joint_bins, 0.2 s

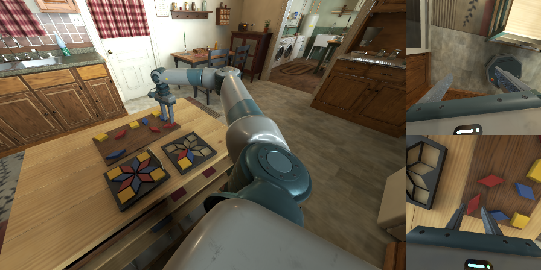R joints 97 62 -100 75 -86 87 -71, 638 -554 63, 0 0 -100, 100 -9 0, 49. L joints 2 113 17 126 120 -90 39, 377 438 259, 0 0 -100, 0 -100 0, 128. Torso joints 606. Base. Head -59 41. Camera 98 -72 539, 39 -64 -66, -85 -52 0

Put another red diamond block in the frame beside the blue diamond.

127 128 128 127 128 127 127 97 128 128 128 128 128 128 128 255 128 128 128 128 128 128
